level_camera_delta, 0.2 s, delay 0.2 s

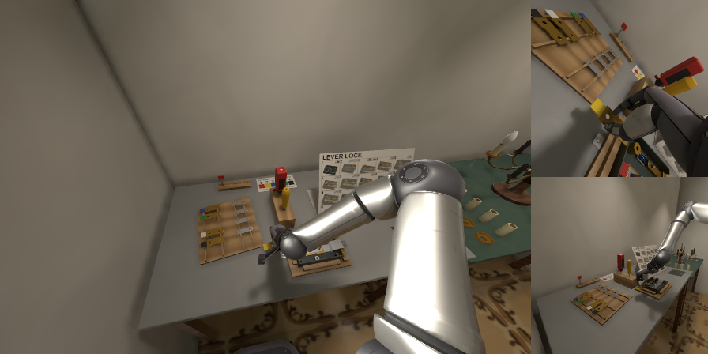R 33 610 304, -3 100 0, -22 -1 98, 8, tips 13 25 104, 13 53 105, 6 37 53, -8 36 47. Base. Camera 1511, 0 68 73, 100 0 0

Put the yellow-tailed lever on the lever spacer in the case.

R620499499499505502492t501507498i501492498m500500500r500500500 B500500500
